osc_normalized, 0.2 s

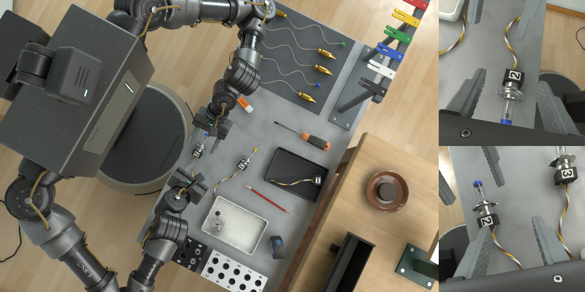R 375 -13 93, 8 63 -77, 99 -11 1, 48. L 343 64 88, 2 -69 -72, -100 -2 0, 60. Base. Camera 438 -36 1436, -3 9 -100, 88 48 1

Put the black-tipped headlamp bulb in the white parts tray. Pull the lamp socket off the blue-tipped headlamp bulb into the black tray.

[-0.153, 0.058, -0.053, -0.007, 0.007, 0.105, 0.12, -0.021, 0.030, -0.003, 0.000, 0.000, -0.007, -0.10, 0.000, 0.000, 0.000]
